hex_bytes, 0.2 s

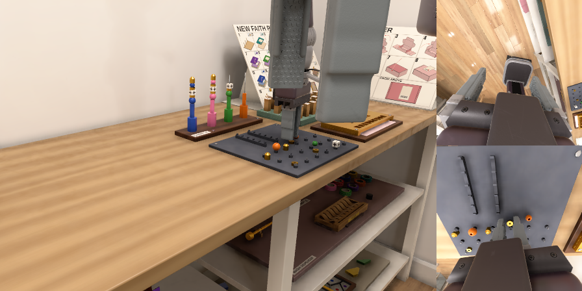R 180 278 894, 0 100 0, 57 0 82, 19. L 66 49 273, 0 100 0, -15 0 99, 94. Base. Camera 303, 1 33 94, 100 -3 0

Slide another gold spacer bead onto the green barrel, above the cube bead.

7FF800863800800800CBE800800800800800800000800800800
